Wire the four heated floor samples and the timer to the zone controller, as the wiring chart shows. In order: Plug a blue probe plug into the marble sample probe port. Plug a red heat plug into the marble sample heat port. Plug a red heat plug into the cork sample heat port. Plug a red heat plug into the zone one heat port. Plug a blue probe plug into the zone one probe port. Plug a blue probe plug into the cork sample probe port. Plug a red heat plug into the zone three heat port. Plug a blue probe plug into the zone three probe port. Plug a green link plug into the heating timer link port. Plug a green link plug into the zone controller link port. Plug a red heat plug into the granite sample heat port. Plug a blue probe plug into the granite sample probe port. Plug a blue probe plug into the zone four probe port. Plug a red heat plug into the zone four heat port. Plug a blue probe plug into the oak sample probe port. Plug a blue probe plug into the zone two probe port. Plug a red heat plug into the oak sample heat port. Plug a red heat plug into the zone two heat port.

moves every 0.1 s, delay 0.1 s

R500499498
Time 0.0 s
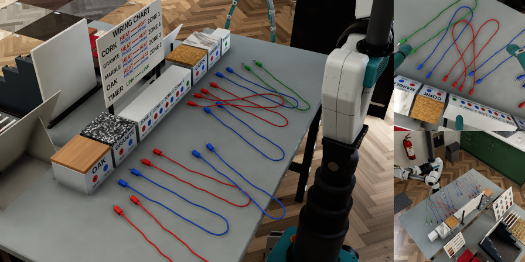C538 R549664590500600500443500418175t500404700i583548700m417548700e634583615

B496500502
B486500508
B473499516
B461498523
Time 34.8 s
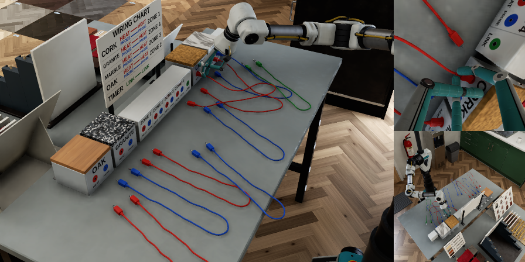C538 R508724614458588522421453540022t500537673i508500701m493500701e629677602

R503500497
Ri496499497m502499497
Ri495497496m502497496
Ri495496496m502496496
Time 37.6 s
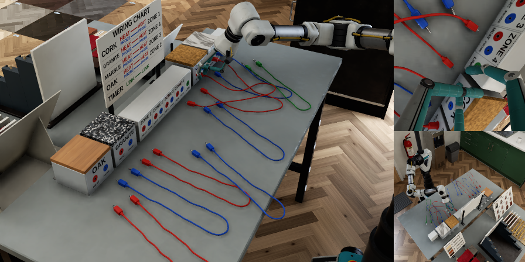C538 R506715593458588521421453539038t500537673i517510700m483510700e620676597

R487503456500499499500
R491503466
R494502476
R497501486
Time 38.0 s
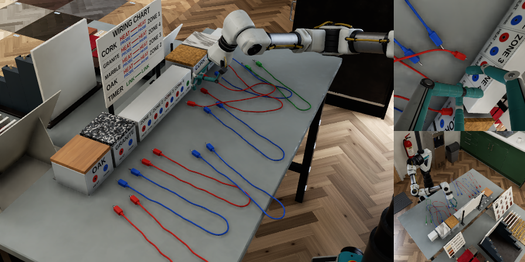C538 R501717579459589520420454539038t500537673i517510700m483510700e613678592

R499500493
hold
hold
hold
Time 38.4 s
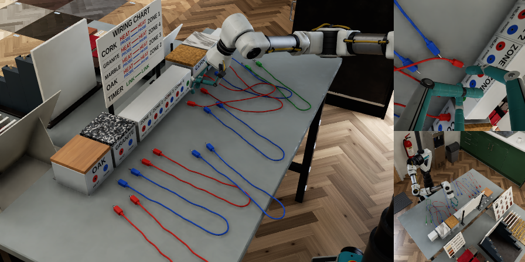C538 R500717577459589520420454539038t500537673i517510700m483510700e613679591

R501506499500499500500
R501514499e505504502
R501523499
R500527499
R501526499500499500500
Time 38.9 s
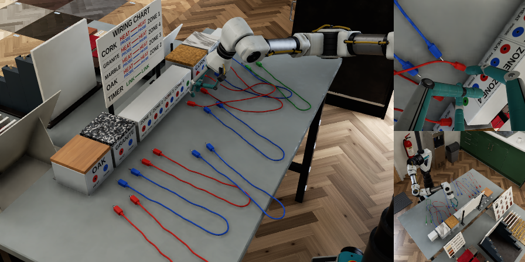C538 R500723577459589520419455538038t500537673i517510700m483510700e614681591

R501522498
R501517498
R500514498
R500509499
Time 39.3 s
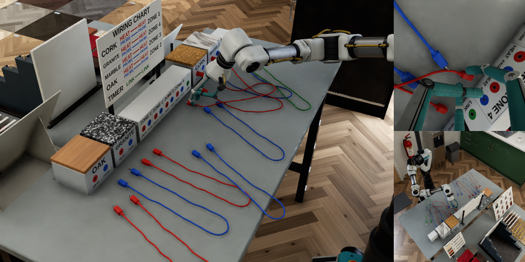C538 R500730577459589519419455537038t500537673i517510700m483510700e615684591

R501504499
hold
hold
hold
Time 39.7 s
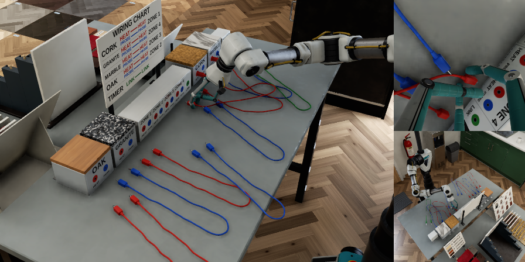C538 R500733577459589519419455537038t500537673i517510700m483510700e616685591

Ri489494500m510494500
Rm511494500
Rm510494500
Ri492495499m509495499
Ri490494498m511494498
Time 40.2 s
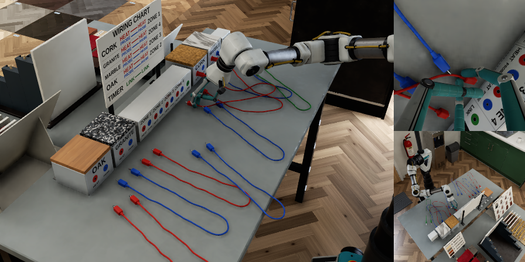C538 R500732577459589519419455537025t500537673i508505700m491505701e616685591

Ri488493497m513493496
Ri487493495m515492494
Ri485493493m515493493
Ri486495494m515495494
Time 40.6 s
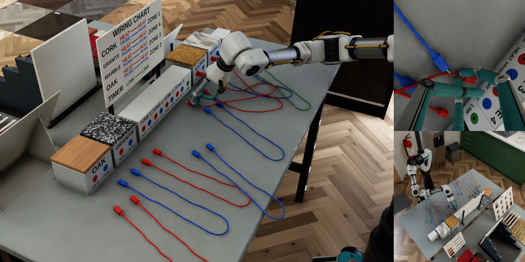C538 R500732577459589519419454537022t500537673i507502701m493502701e616685591

Ri486498494m515498494
Ri486501494m515501494
Ri485503494m515503494
hold
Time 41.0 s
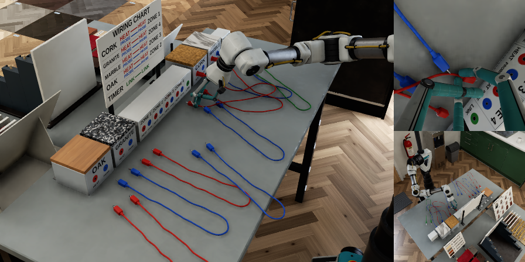C538 R500732577459589519419455537022t500537673i507502699m493503700e616685591

R500498499
R500490499
R500480497
R497468489
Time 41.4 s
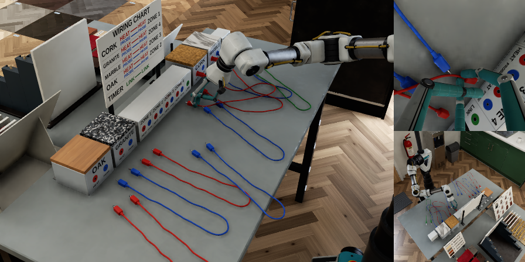C538 R500731577459589519419455537024t500537673i507505699m493506700e615684591

R492462478500501500500e481484493
R483465463
R476475452500501500500
R472486444500501500500
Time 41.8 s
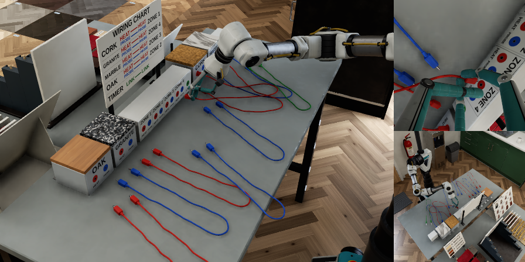C538 R498721571459589519419455538024t500537673i507505699m493506700e610680589

R471492442500502500500
R470496441e462494459
R470498441e464493457
R470501442501501501500e467493455
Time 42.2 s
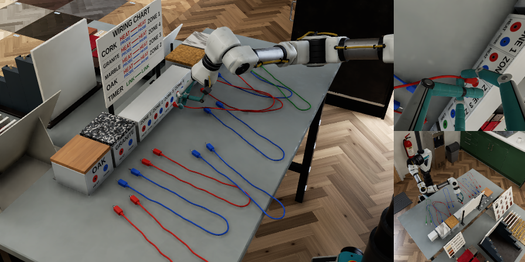C538 R486718549460589520420455540024t500537673i507505699m493506700e593677571

R472504443e470495453
R474509450500501501500e475496456
R477514459
R479514475
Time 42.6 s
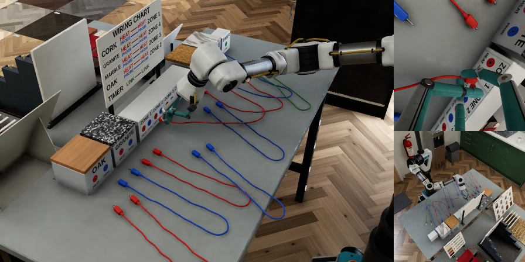C538 R477719532460589521420455540024t500537673i507505699m493506700e585676559

R483511488
R489506497
R495502499
hold
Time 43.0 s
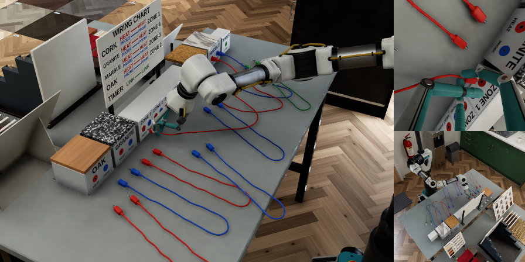C538 R470724526460589520421455541024t500537673i507505699m493506700e581675550

hold
hold
R500500500501501502500
R498500500502502503500
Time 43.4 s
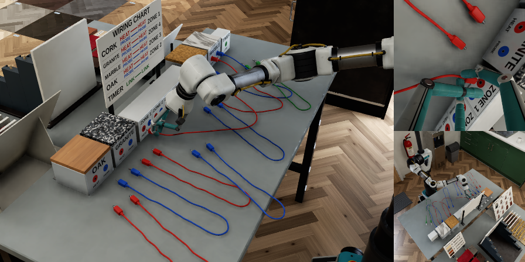C538 R470724526459589521421454541024t500537673i507505699m493506700e581676550

R496501501502502503500
R493500502502502502500
R491499504
R490496506
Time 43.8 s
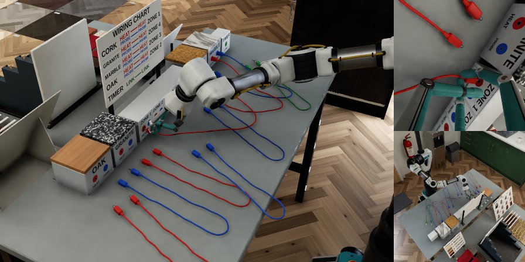C538 R467725527457587523423451542024t500537673i507505699m493505700e580676549

R490495507500500501500
R489495508
R487497508
R487498508i498505502m502504502
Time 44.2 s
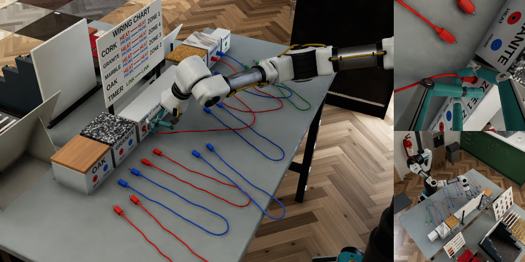C538 R464723529457587523423451542022t500537673i507497697m493497698e579674547

Ri496512504m504511504
R493499506i495515504m506514504
Ri497516504m503516504
Ri500518504m502517503
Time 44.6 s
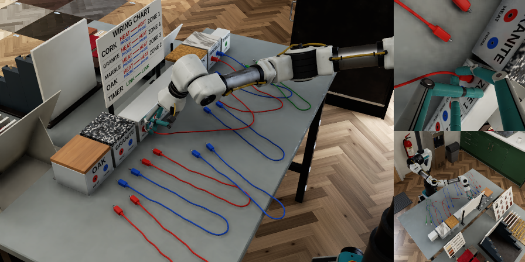C538 R463723530457587523423452542024t500537673i507495699m492495700e579673546

Ri502519503m500518502
R495500505
R498500502
R502500499
R505501497
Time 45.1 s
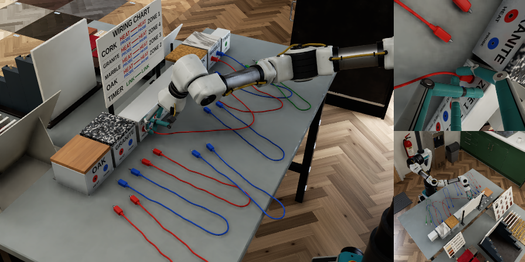C538 R463724529457588523423452542023t500537673i507497699m492497699e579673546

R506500497
R504499498i498504499m504503499
R502499499i496502498m507501498
Ri493500497m509499496
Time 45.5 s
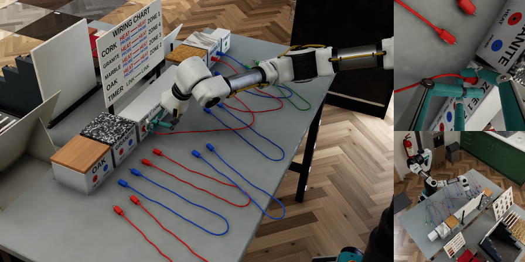C538 R465724529457587523424451542024t500537673i508504700m492504701e580675548

Ri490500497m510499496
Ri488499496m512498495
R501498498i502505498m496506498
Ri506507498m494507498
Ri506507498m494507498
Ri511507501m489507501
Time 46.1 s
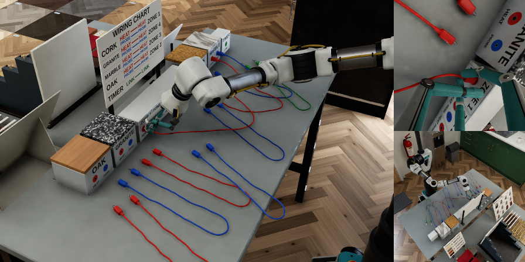C538 R465724528457587523424451542027t500537673i509506698m491507697e580675548

Ri507501502m490504502
Ri503499502m496500502
Rm501498501
Rm503497501
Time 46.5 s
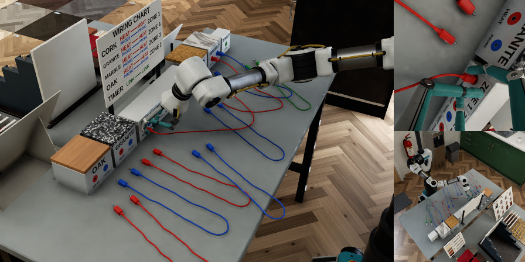C538 R465724529457587523424451542042t500537673i519511699m480513699e580675548

hold
hold
hold
R506491498
R512483500500501500500e501495510
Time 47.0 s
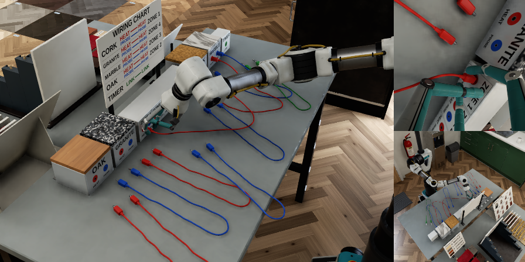C538 R465724528457587523424451542039t500537673i517510699m483510700e580675548

R524478509500505499500e507496521
R534479520500508499500
R543482530500511499500
R547485536499513499500
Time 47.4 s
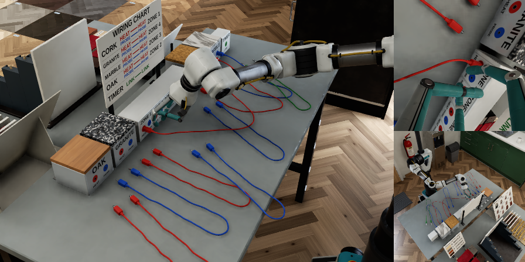C538 R476717534459587526427451548039t500537673i517510699m483510700e584676558

R549489539499514498500
R550494539499514498500e525510535
R550498539499514498500
R549502539500514498500
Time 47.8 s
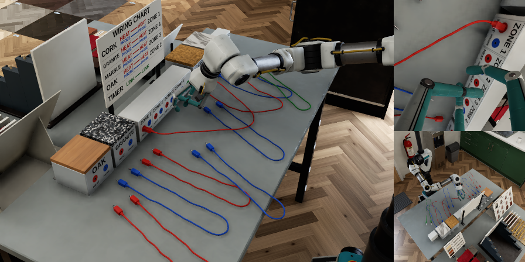C538 R493714549464588531435453560039t500537673i517510699m483510700e593680571

R547504538500514498500e528511529
R543506534500513498500e527500532
R534505527499510498500e523489531
R524504519499507499500e517484526
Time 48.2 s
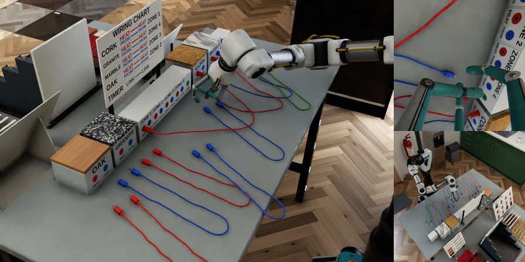C538 R509716562471589536444454569039t500537673i517510699m483510700e603681582

R514502510500504499500e510488516
hold
hold
hold
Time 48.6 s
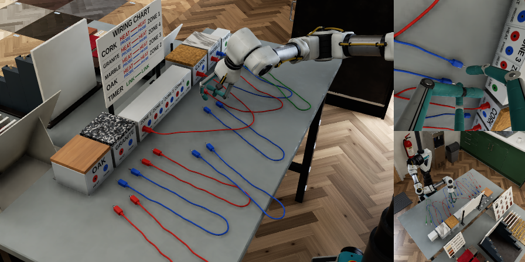C538 R512717564473589536447454571039t500537673i517510699m483510700e606678586

hold
R501506498
R501513498
R501523498
R501527499
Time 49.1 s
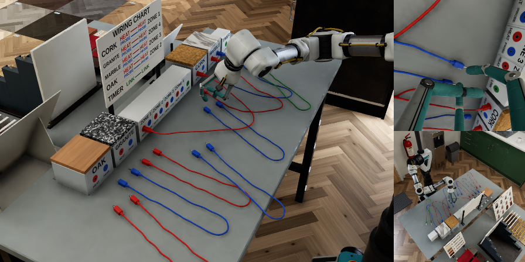C538 R513720564473589537447455571039t500537673i517510699m483510700e606680585

R500526499
R501522499
R501518499
R501515499
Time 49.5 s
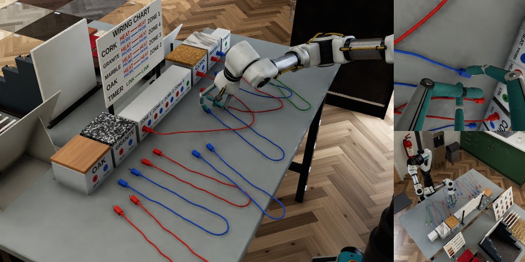C538 R513729564473589536446455571039t500537673i517510699m483510700e608683585

hold
R500504498
hold
hold
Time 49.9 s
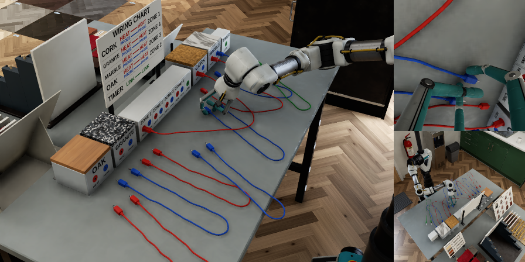C538 R513733564473589537446455571039t500537673i517510699m483510700e609685585

hold
Ri490494500m510494500
Rm511494500
Ri490494500m510494499
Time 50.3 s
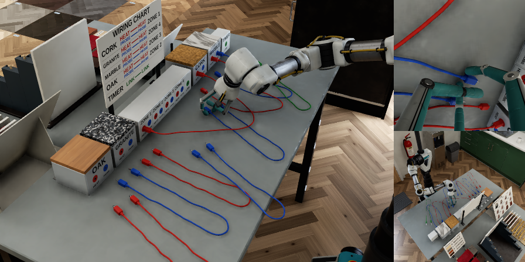C538 R512733564473589537447454571028t500537673i510506700m489507700e609685585

R501499499m510493498
Ri495497500m512492497
Ri493496499m513491496
Ri489496497m513491495
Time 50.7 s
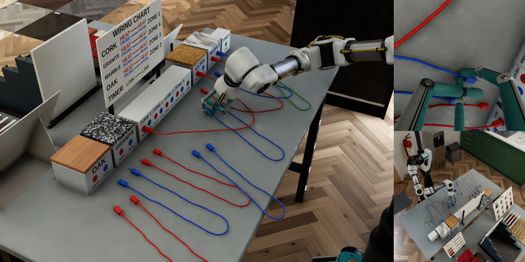C538 R513732564473589537447454571023t500537673i509504701m494503701e609685585

Ri486495495m513492494
Ri483495494
Ri481496493m511496494
Ri480498493m510498495
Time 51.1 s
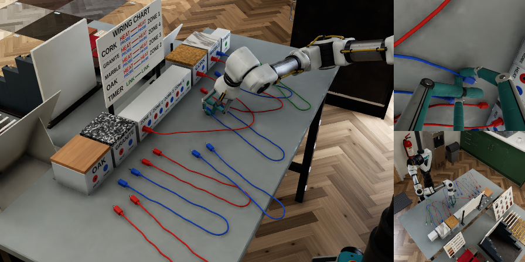C538 R512732564472589537447454571022t500537673i508502701m494501700e609685585

Ri480499493m510500495
Ri480500492m513502495
R501499499
R501490500e500493504
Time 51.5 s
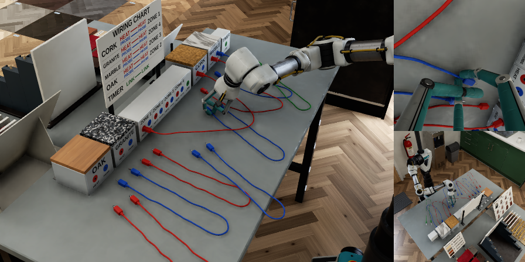C538 R513733564473589537447454571023t500537673i505505699m491504699e609685585

R499479498500499500500
R493466493500496500500
R486461484500493500500
R473465473500488500500
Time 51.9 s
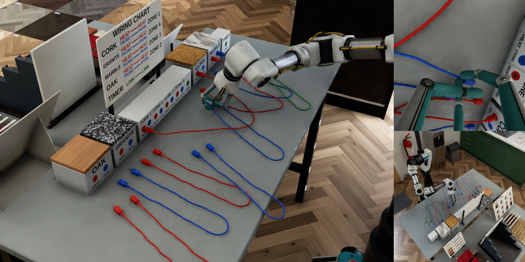C538 R511725563472589536445454570023t500537673i504505699m490504699e607682585

R464477463500485500500
R457487458500484500500e470485474
R455494456500483500500e470486471
R455499456500483500500e472488469
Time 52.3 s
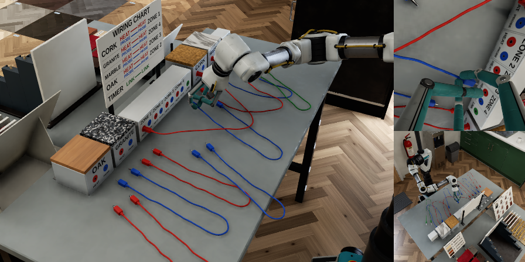C538 R498718551467589530433455559023t500537673i504505699m490504699e598677578

R456503457500484501500e474492467
R460509462500485501500e478496469
R465514469500488501500e483499473
R472515482500491501500
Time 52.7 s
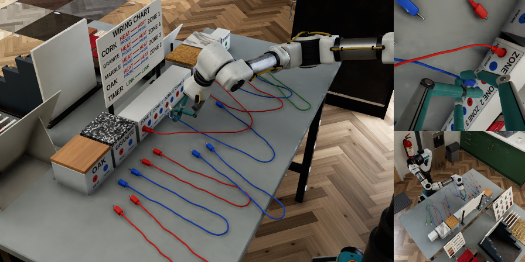C538 R481721535462589523422455544023t500537673i504505699m490504699e586673564

R478511493
R487506499
hold
hold
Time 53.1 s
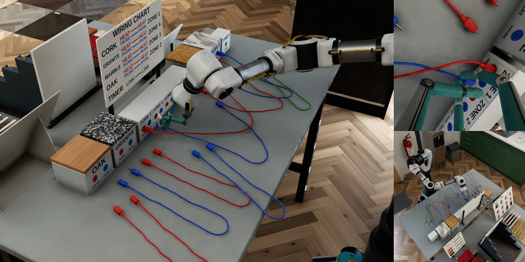C538 R475724533460589521421455541023t500537673i504505699m490504699e584673560

hold
hold
R499499499500498501500
R498499500501496502500
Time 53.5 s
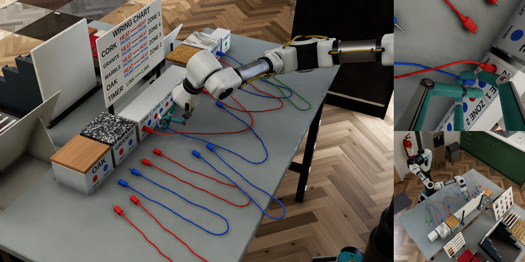C538 R474724533460589521421454541023t500537673i504505699m490504699e584673561

R497500500501495502500
R496500501501495502500
R494499502
R492498504
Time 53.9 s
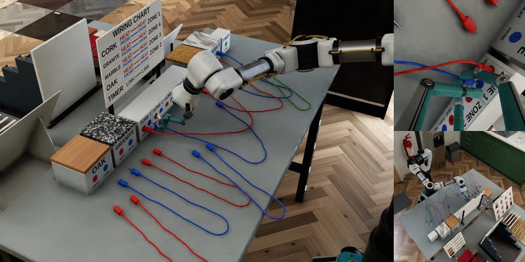C538 R473725534457588519420453536023t500537673i504505699m490504699e585673562

R491497505
R490496506
R490496508
R489496509
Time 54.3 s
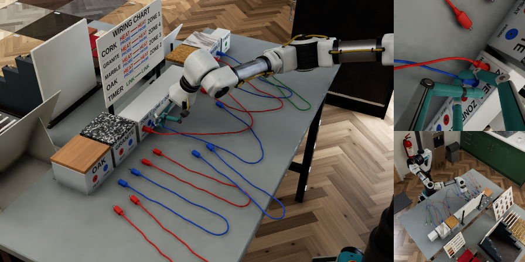C538 R470724536456588519420452536022t500537673i504502698m490502699e584673561

R489497509
R488497509i502508504m507509503
R489498508i502515505m510511503
Ri502519505m510512503
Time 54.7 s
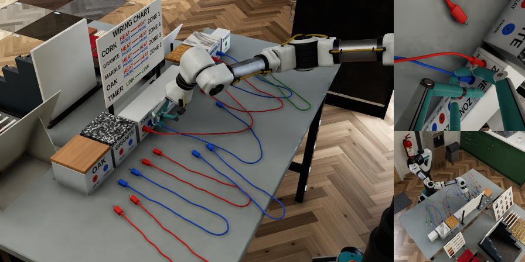C538 R467723538457588519419453536024t500537673i509495699m494495699e583671558

Ri502519504m505514503
Ri503519504m501517503
Rm497519503
R495499503
R498500501
R502500498
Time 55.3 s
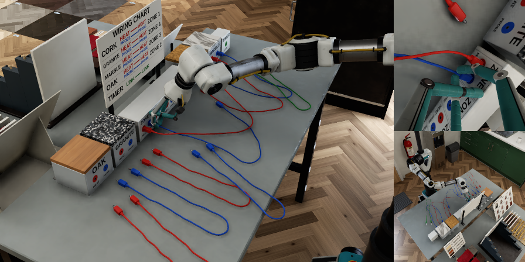C538 R467723538457589519419453536024t500537673i510496700m494495699e583671558

R505501496
R506501495
Ri493504498m502505499
Ri490501496m504504498
